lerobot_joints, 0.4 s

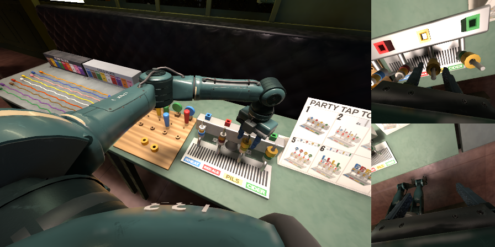R joints 9 111 13 121 -61 97 -147, 309 -368 384, 0 0 -100, 0 -100 0, 110. L joints 79 14 -86 76 79 -89 40, 508 30 155, 0 0 -100, -37 -93 0, 47. Torso joints 436. Base. Head 32 45. Camera 99 43 586, 60 37 -71, 52 -85 0
{"right_j1.pos": 8.7, "right_j2.pos": 111.0, "right_j3.pos": 12.6, "right_j4.pos": 121.0, "right_j5.pos": -61.0, "right_j6.pos": 96.7, "right_j7.pos": -146.6, "right_grip.pos": 100, "left_j1.pos": 78.8, "left_j2.pos": 14.1, "left_j3.pos": -85.8, "left_j4.pos": 76.4, "left_j5.pos": 79.1, "left_j6.pos": -88.9, "left_j7.pos": 40.5, "left_grip.pos": 43, "t1.pos": 435.6, "forward.pos": 0.0, "left.pos": 0.0, "turn_left.pos": 0.0, "pan.pos": 31.6, "tilt.pos": 45.0}

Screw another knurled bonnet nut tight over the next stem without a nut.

{"right_j1.pos": 8.6, "right_j2.pos": 111.0, "right_j3.pos": 12.5, "right_j4.pos": 121.2, "right_j5.pos": -61.0, "right_j6.pos": 96.5, "right_j7.pos": -146.4, "right_grip.pos": 100, "left_j1.pos": 83.2, "left_j2.pos": 19.7, "left_j3.pos": -82.9, "left_j4.pos": 83.7, "left_j5.pos": 83.1, "left_j6.pos": -94.0, "left_j7.pos": 47.0, "left_grip.pos": 43, "t1.pos": 437.0, "forward.pos": -0.1, "left.pos": 0.0, "turn_left.pos": 0.0, "pan.pos": 31.5, "tilt.pos": 45.0}
